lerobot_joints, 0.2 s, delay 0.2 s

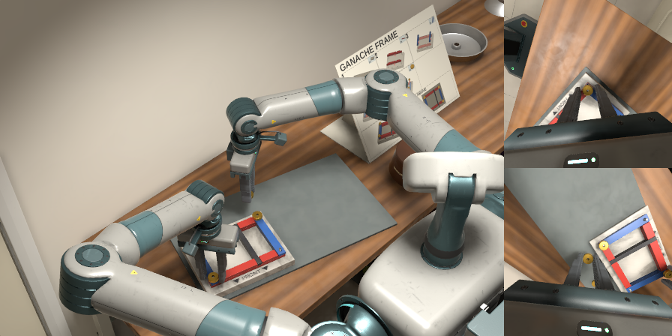R joints 86 22 -87 89 -94 91 32, 649 -74 95, 1 0 -100, -57 82 -1, 24. L joints 101 34 -112 116 -88 71 -154, 531 142 67, -1 0 -100, 81 59 0, 35. Torso joints 658. Base. Camera -298 698 1413, 54 -45 -71, -67 -75 -3
{"right_j1.pos": 86.4, "right_j2.pos": 22.1, "right_j3.pos": -87.0, "right_j4.pos": 88.9, "right_j5.pos": -94.0, "right_j6.pos": 91.5, "right_j7.pos": 32.1, "right_grip.pos": 19, "left_j1.pos": 101.2, "left_j2.pos": 33.5, "left_j3.pos": -112.5, "left_j4.pos": 115.6, "left_j5.pos": -88.3, "left_j6.pos": 71.5, "left_j7.pos": -154.0, "left_grip.pos": 27, "t1.pos": 658.4, "forward.pos": 0.0, "left.pos": 0.0, "turn_left.pos": 0.0}

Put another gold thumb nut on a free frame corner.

{"right_j1.pos": 87.2, "right_j2.pos": 23.3, "right_j3.pos": -88.5, "right_j4.pos": 97.9, "right_j5.pos": -92.9, "right_j6.pos": 90.5, "right_j7.pos": -20.1, "right_grip.pos": 0, "left_j1.pos": 101.3, "left_j2.pos": 33.5, "left_j3.pos": -112.5, "left_j4.pos": 115.6, "left_j5.pos": -88.3, "left_j6.pos": 71.5, "left_j7.pos": -154.0, "left_grip.pos": 27, "t1.pos": 658.0, "forward.pos": 0.0, "left.pos": -0.1, "turn_left.pos": 0.0}
